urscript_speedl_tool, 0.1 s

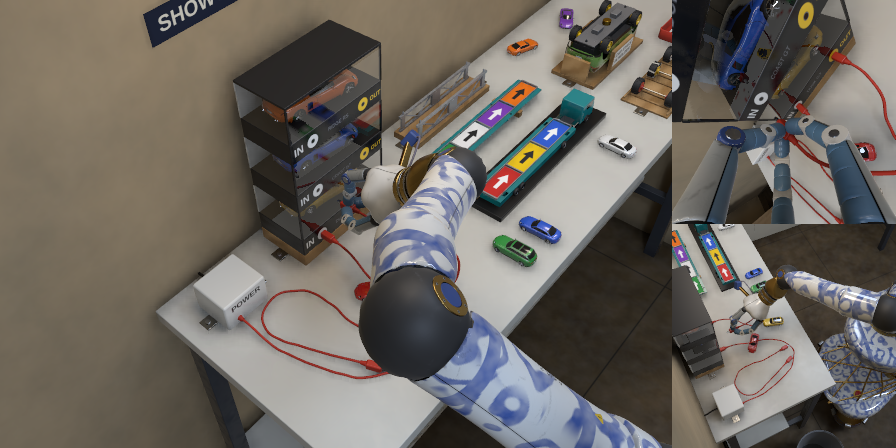R -19 789 772, -55 68 49, 51 74 -44, 5, tips 0 -7 142, 11 4 145, -12 4 145. Base. Camera 955, -4 73 68, 100 6 0

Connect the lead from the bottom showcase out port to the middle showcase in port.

speedl(in_tool([-0.002, -0.043, 0.078, 0.00, 0.00, 0.00]), a=5)
rq_move(255)
set_thumb([0.000, 0.000, 0.000])
set_index([0.000, 0.000, 0.000])
set_middle([0.000, 0.000, 0.000])
set_base([0.000, 0.000, 0.00])
